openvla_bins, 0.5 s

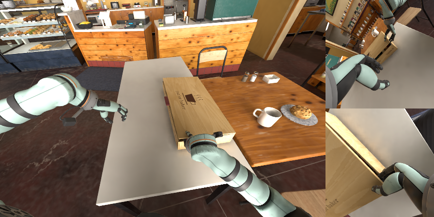R 111 123 562, -13 -45 88, 2 89 45, 12, tips 12 27 105, 18 52 106, 3 52 105. L -181 44 483, -1 63 77, -94 25 -21, 33, tips 13 -18 105, 18 -63 105, 3 -63 105. Base. Head 17 36. Camera 1347, -4 -72 -69

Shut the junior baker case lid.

128 134 127 128 133 123 35 128 128 128 128 128 128 128 128 128 128 128 128 128 128 128 104 128 128 128 128 128 128 128 128 128 128 128 128 128 128
